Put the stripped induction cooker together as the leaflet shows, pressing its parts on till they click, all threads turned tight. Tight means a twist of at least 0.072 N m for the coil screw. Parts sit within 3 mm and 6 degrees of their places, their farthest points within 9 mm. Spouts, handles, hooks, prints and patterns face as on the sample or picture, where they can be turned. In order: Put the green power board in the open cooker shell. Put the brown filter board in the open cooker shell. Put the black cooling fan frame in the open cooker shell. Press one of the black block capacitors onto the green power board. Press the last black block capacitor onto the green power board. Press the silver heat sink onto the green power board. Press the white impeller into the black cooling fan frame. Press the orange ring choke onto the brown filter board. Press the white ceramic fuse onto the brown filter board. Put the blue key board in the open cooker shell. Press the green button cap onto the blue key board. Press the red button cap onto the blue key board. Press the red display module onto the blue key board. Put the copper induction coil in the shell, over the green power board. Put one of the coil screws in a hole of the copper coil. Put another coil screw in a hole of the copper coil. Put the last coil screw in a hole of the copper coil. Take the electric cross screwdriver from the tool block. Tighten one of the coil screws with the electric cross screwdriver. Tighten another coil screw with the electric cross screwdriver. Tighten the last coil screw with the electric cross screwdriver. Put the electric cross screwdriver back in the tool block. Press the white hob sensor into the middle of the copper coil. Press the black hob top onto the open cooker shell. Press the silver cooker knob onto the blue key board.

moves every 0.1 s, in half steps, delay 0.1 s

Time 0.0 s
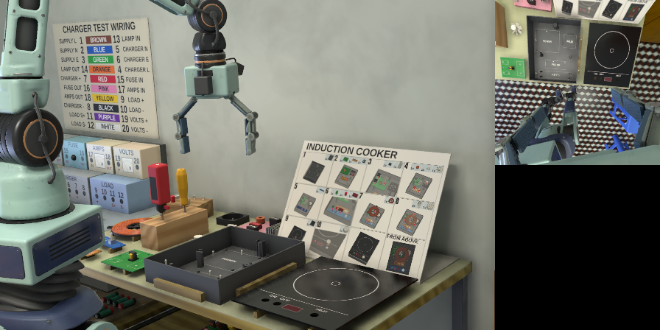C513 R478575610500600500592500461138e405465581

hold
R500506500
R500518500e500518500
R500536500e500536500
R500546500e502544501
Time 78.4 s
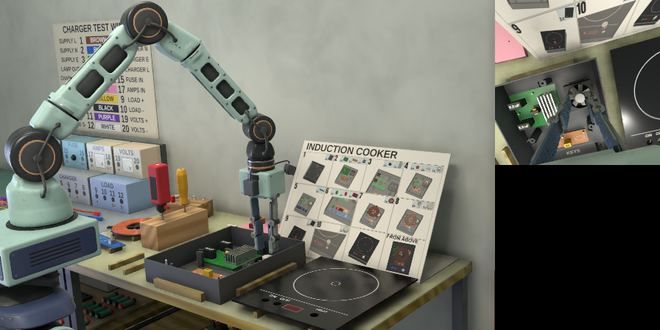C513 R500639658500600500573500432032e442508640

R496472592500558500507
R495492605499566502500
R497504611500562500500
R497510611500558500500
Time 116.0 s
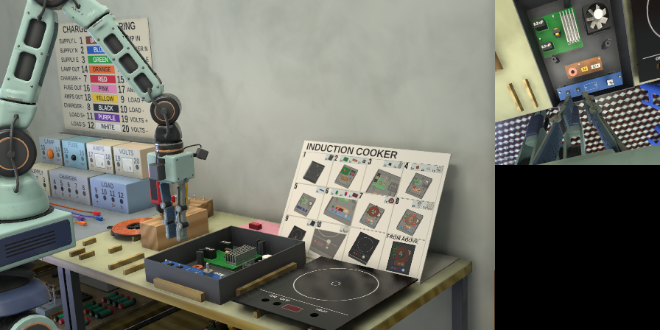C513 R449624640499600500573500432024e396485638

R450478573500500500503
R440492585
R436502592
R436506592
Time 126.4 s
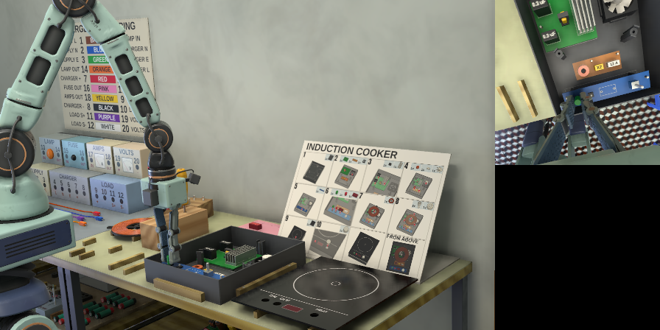C513 R444640645500600500573500432020e407491639

hold
R500492500
R500482500
R498476499
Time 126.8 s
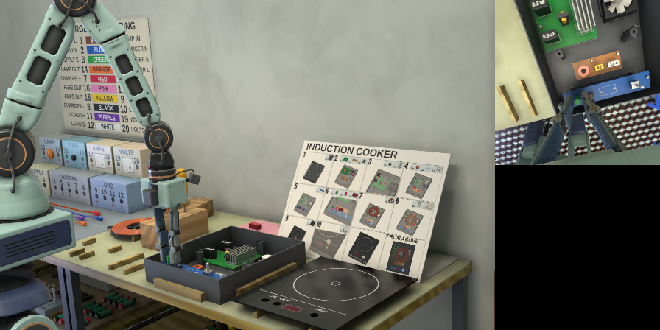C513 R444640645500600500573500432022e406490639

R498480499
R500488500
hold
hold
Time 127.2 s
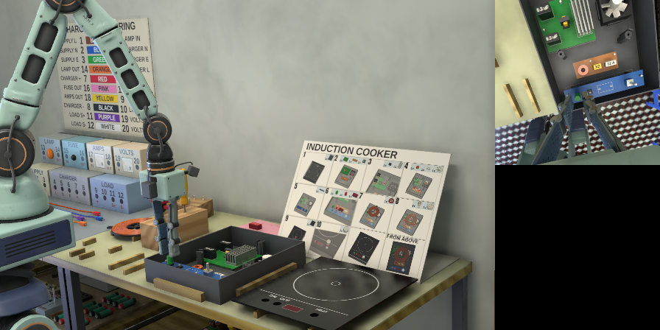C513 R444636645500600500573500432022e402488638

R500500500500500500478
hold
hold
hold
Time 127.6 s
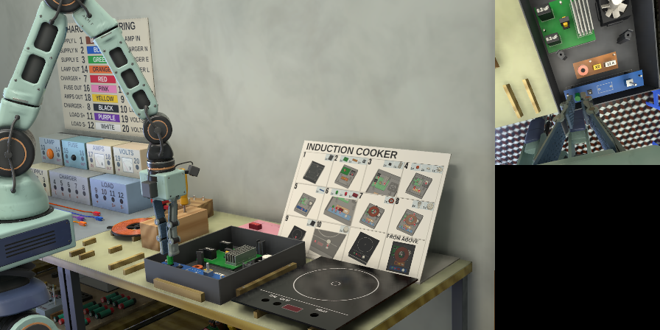C513 R444635645500600500573500432010e402488638

R500502500
R500506500
R500512500
R500516500
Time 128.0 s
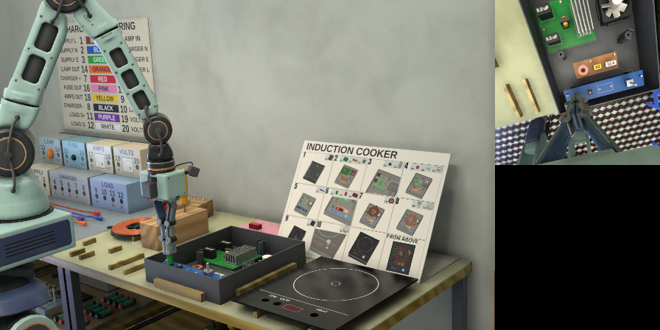C513 R444636645500600500573500432000e403488638

R500518500
R500524500
R500530500
hold
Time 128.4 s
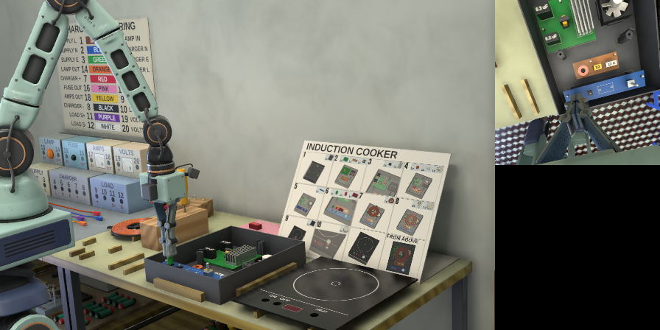C513 R444637645501600500573499432000e404489639

R500532500
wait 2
R500520500
R500508500
R500500500
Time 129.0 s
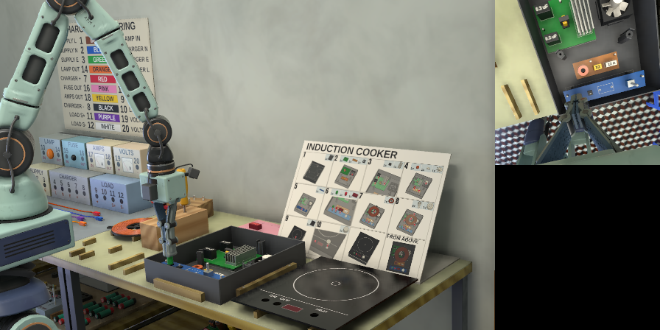C513 R444637645501600500573499432000e404489639

R500490500
R500478500
R498470503
R489454515
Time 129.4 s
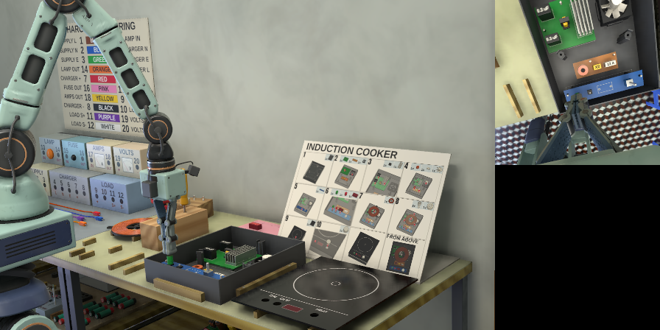C513 R444635645500600500573500432000e401488638

R480440530
R466446556
R453466579501500503526
R446486591
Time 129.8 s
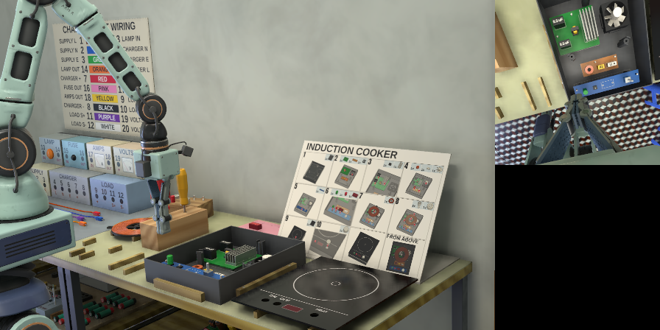C513 R439623652501600500573499432000e388483637

R442498594
R441502595
R444504595
R446504596
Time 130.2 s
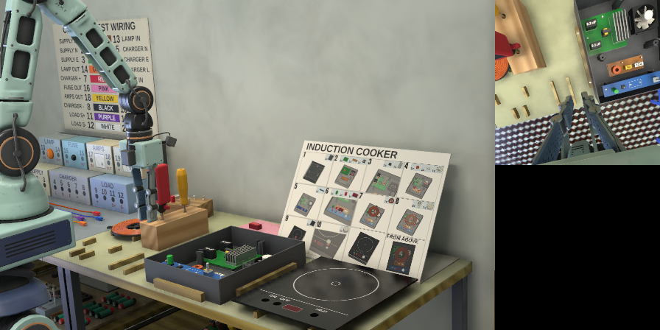C513 R427621672500600499573499432026e383482641

R448504599
R456504602
R463504606
R473504609
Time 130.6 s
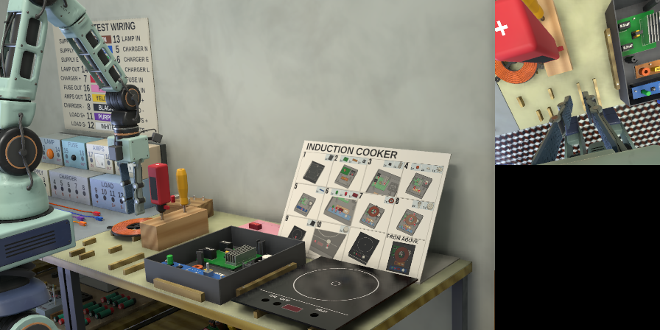C513 R415622696500600499573499432026e384485652

R482504609
R492504611
R503502608
R515502607
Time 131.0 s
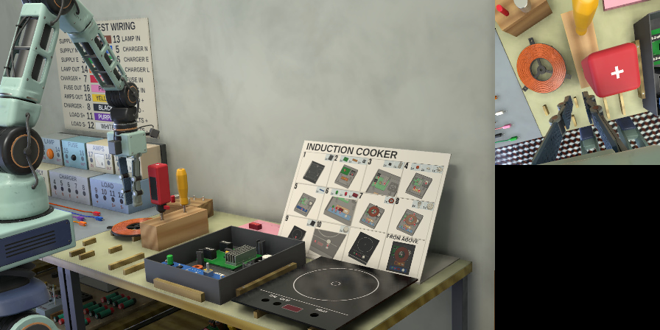C513 R412623717500600499573500432026e387489663

R523504610
R530504609
R535502605
R538502602
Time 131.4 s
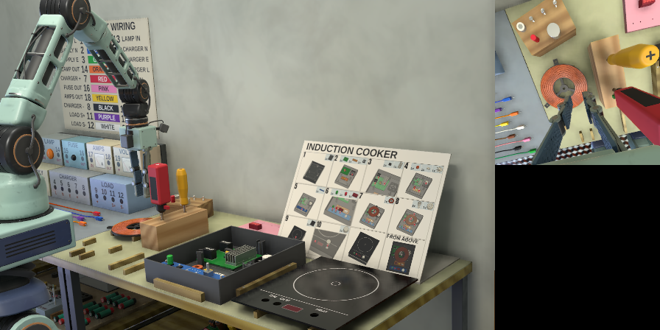C513 R417623741499600499573500432026e392499677

R538504602
R539506605
R538510602
R535520589
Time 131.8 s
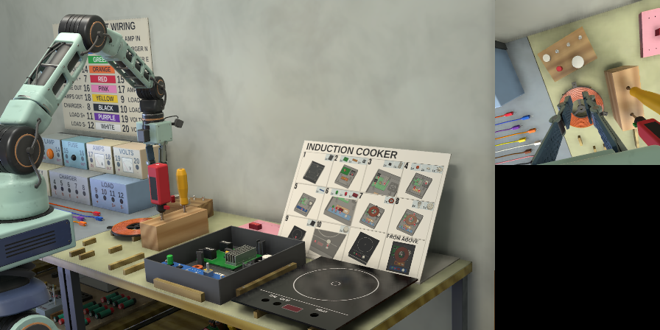C513 R425624764499600499573500432026e398513691

R527530570
R516532544
R508526518
R504514505
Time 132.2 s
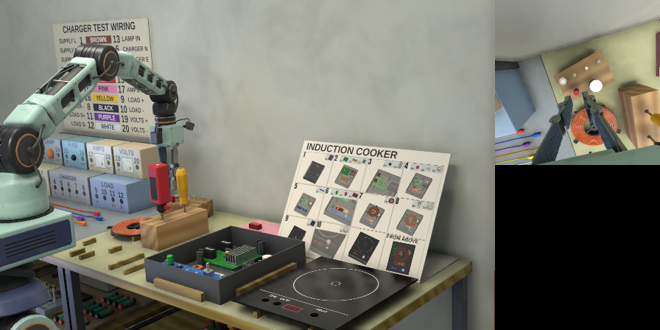C513 R431630779499600499573500432026e401531702

hold
R502500501501500498500
R500500500
R500502500
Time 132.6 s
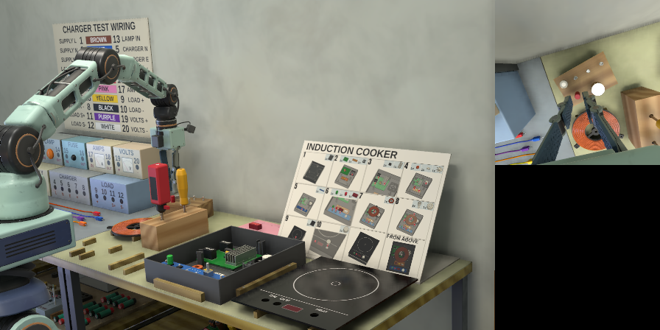C513 R431632780500600500573500432026e401532703

R500512500
R502524501
R502532501
R500528500
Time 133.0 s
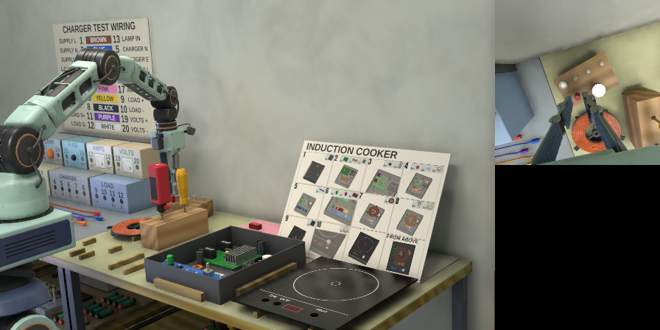C513 R431634780500600500573500432026e401533703

R500516500
hold
hold
R500500500500500500481
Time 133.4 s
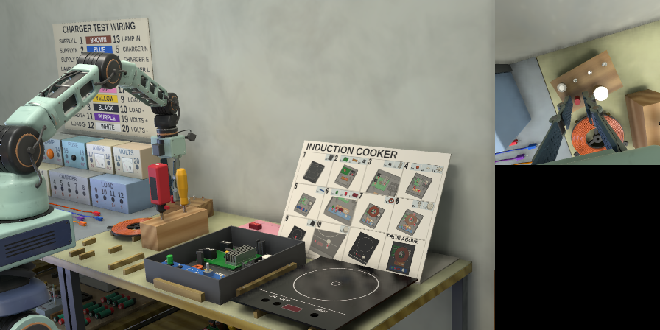C513 R431638780500600500573500432026e402535704

hold
hold
hold
hold
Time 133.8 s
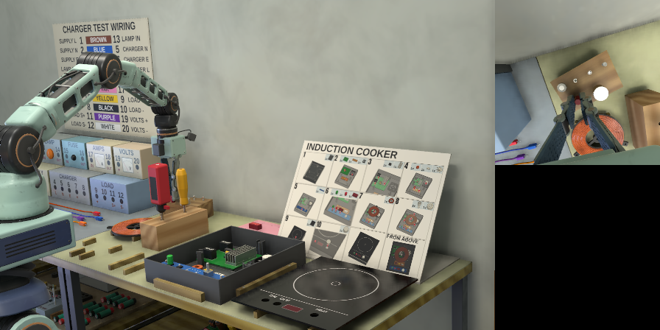C513 R431638780500600500573500432013e402535704

hold
hold
hold
R500488500
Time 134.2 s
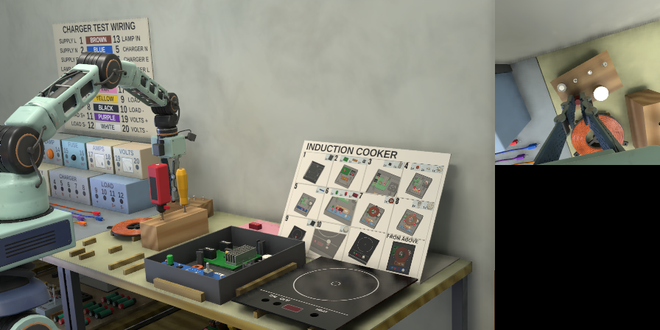C513 R431638780500600500573500432012e402535704

R502474497
R513462477500502500500
R528456454500506500500
R545466429500512500500
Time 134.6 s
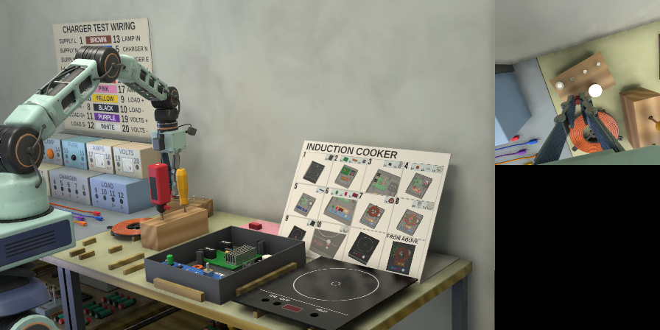C513 R433632777500600500573500431012e402531702

R556484414500516500500
R561498406499518502500
R561502406499518502500
R561504406497516501500
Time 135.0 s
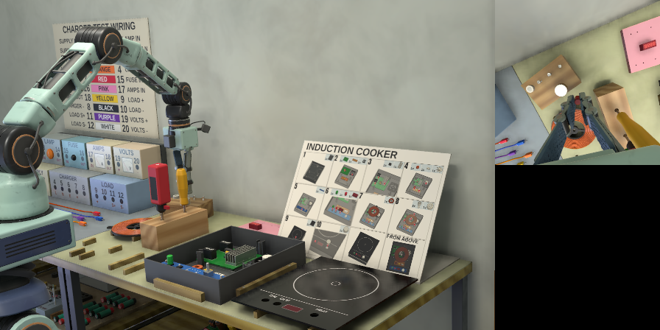C513 R445629758500600501564501423012e406519691

R558504406498516499500
R554504404500516500500
R553502403500516500500
R548504399498516499500
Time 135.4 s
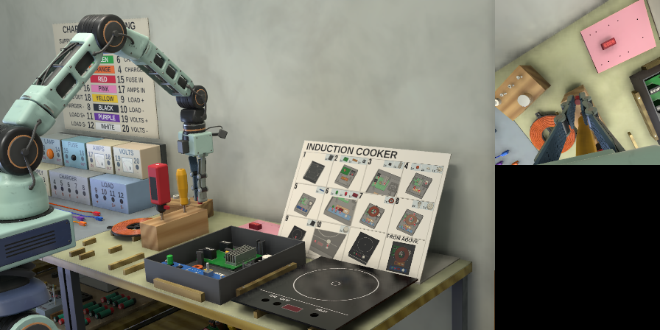C513 R457630737500600501554501416012e411512681

R538504397497518501500
R528504394499518502500
R520504392500518500500
R510504389498518499500e503470446
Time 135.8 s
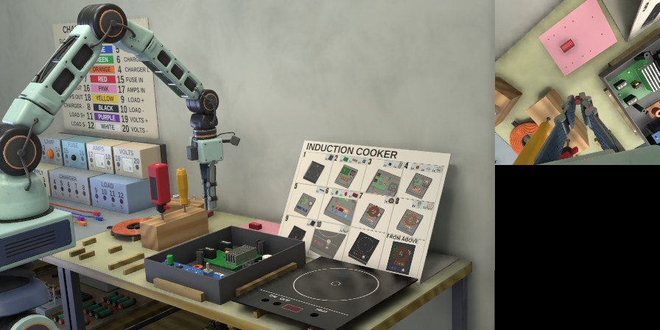C513 R465631714500600501542501409012e413506670

R501504388498518499500
R493504390499516502500
R484504390499516502500
R476504392500516500500
